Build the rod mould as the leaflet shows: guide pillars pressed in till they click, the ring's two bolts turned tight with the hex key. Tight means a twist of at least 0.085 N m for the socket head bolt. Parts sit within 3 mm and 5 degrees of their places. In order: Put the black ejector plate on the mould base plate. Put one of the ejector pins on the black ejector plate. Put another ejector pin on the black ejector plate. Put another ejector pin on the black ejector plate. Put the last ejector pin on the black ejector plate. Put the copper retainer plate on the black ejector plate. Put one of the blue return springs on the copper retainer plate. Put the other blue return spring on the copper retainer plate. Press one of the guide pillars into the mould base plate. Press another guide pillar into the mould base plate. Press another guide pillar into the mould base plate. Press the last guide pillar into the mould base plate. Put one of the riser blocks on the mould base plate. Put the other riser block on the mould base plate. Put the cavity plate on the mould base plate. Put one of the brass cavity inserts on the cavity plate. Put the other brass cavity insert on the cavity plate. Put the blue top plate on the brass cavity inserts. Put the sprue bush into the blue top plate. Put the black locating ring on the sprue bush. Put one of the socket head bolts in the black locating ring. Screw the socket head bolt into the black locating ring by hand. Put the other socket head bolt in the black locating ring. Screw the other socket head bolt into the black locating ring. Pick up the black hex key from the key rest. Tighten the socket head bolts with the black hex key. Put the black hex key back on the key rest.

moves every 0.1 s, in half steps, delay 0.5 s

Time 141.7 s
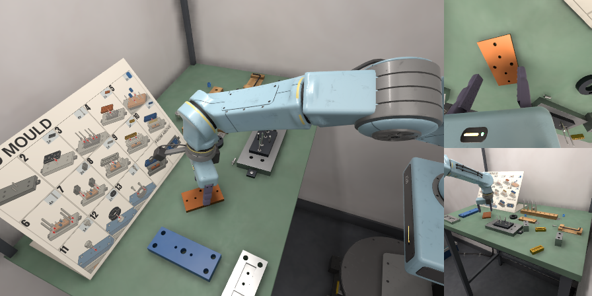C546 R474636356483599495470499595065e554561327

R498514501
R496528502
R496530500
R497522499
R501512497
R501504497
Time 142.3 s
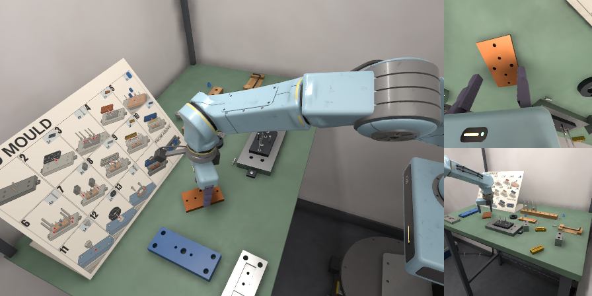C546 R474637356483598495470500595065e554561327

hold
R500500500500500500460
R500500500500500500460
R500500500500500500460
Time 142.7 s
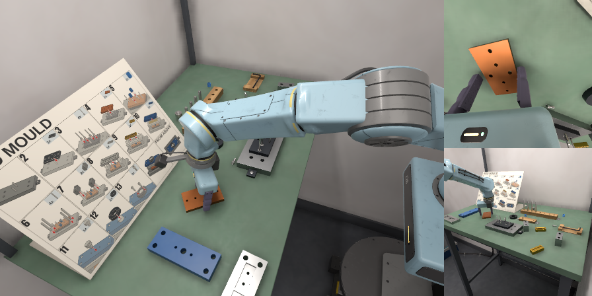C546 R474643356483598495470500595065e552564327

R500500500500500500460
R500500500500500500490
R500500500500500500490
R500500500500500500490
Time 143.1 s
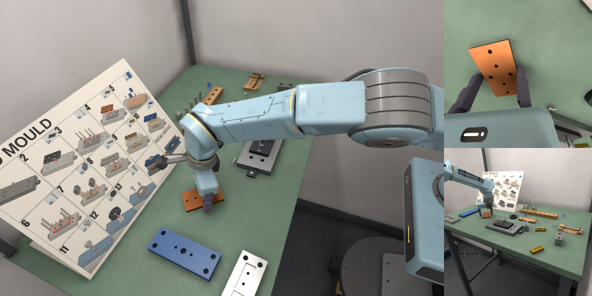C546 R474643355483598495470500595063e552564327

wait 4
R500476500500498500500
R503448501500494500500
R510416509500482500500
R520398520500472500500
R538402536498464501500
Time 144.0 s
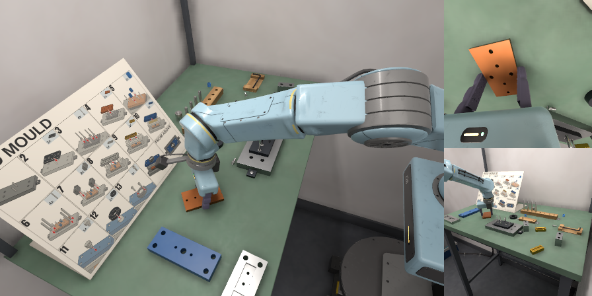C546 R474643355483598495470500595056e552564327

R556422552498460501500
R571450567500456500500
R579472575499454498500
R582488577499456498500
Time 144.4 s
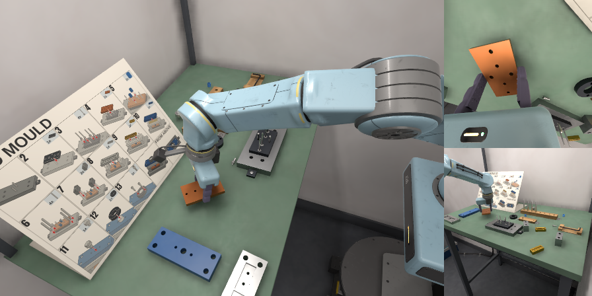C546 R475634356484599495464499593056e555559328

R583498579499456498500
R582504577499460498500
R578510573499464498500
R560522557500474500500
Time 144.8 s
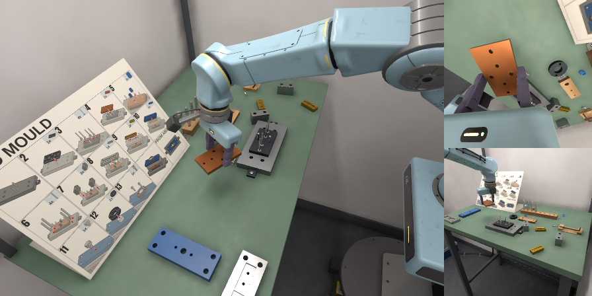C546 R486617367485598490438499578056e564544337

R539530535500484500500
R518524516
R507510506499498498500
R500502500
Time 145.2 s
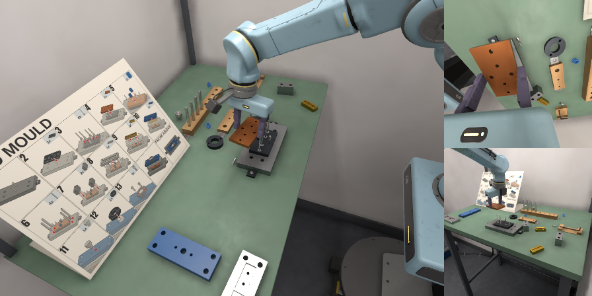C546 R504617384490599486416499554056e572535349

hold
hold
hold
hold
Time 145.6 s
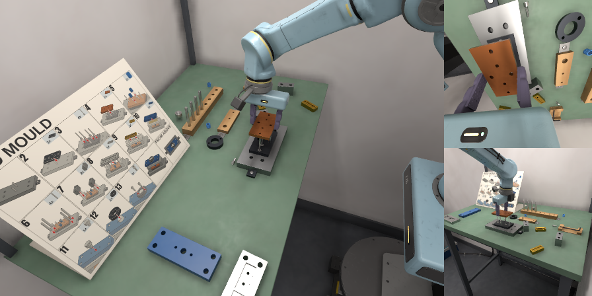C546 R513622392492599485409499541056e575534356

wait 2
R502500499
R502502499
R502504499
R502506499
R500506500
R500506500
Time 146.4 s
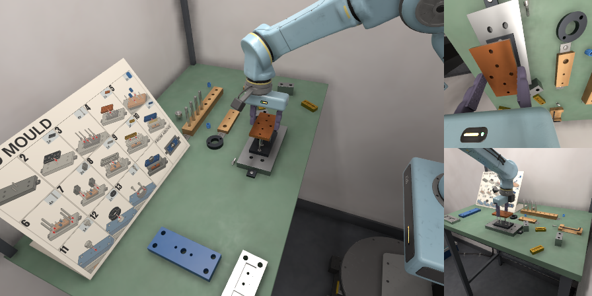C546 R513623392492599485409499541056e574534356

hold
hold
hold
R500514500
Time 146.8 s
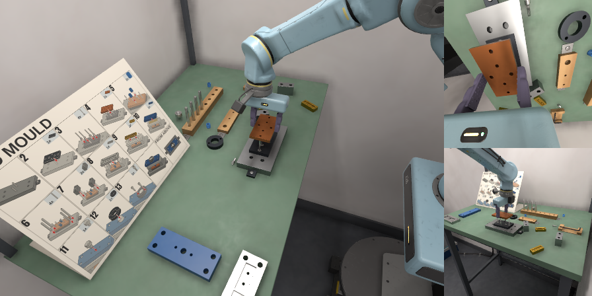C546 R514625392492599485409499541056e574535356

R500530500
R500536500
R502534499
R500532500
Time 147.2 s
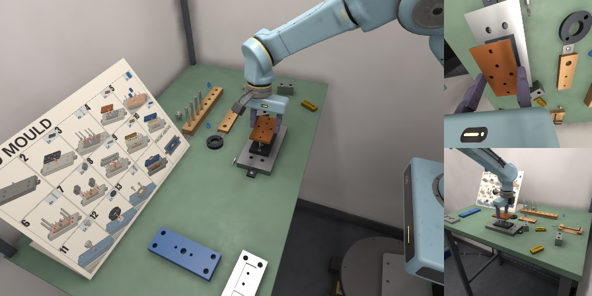C546 R514625392492599485409499541056e573535356

R500520500
hold
hold
R500502500500500500510
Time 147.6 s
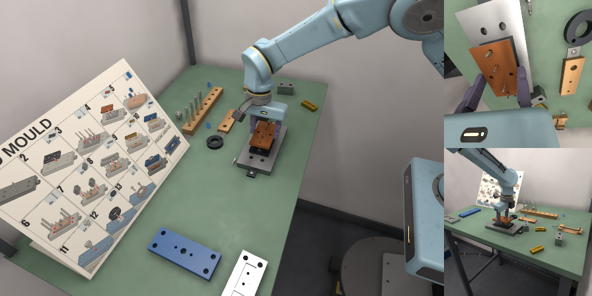C546 R514632392492599485409499541056e571537357

R500502500500500500505
hold
hold
R500498500
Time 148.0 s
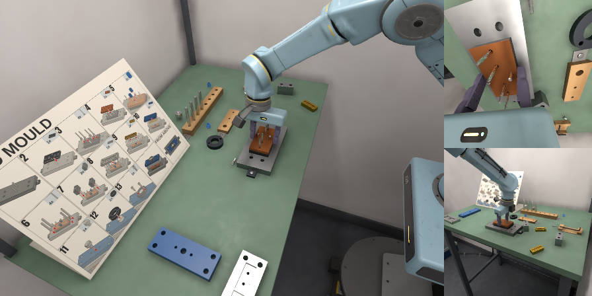C546 R514636392492599485409499541056e569539358

R500478500
R496456502
R485436511500510500500
R471430524501522497461
